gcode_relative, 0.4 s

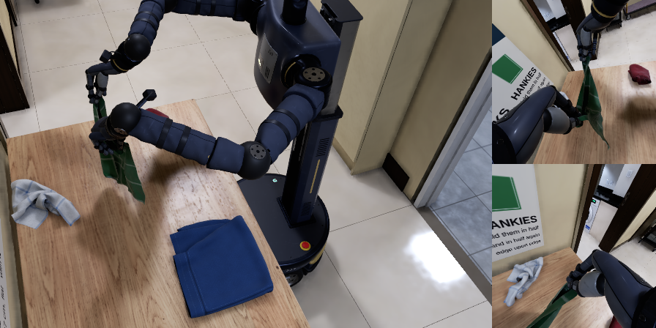R 663 6 1096, 32 29 -90, 66 -75 -1, 0, tips 14 42 125, 21 50 126, 5 52 127, -13 47 122, -28 49 109. L 623 211 1097, -13 -11 -98, -63 77 0, 0, tips 14 -40 125, 21 -50 126, 5 -52 126, -13 -47 122, -27 -49 110. Base. Camera 628 1166 2046, -25 -62 -74, -95 31 6

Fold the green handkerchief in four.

T1 G91 G1 X9.6 Y4.1 Z-3.3 A-0.3 B0.5 C-6.9 S0.0
T2 G91 G1 X22.2 Y10.1 Z-3.0
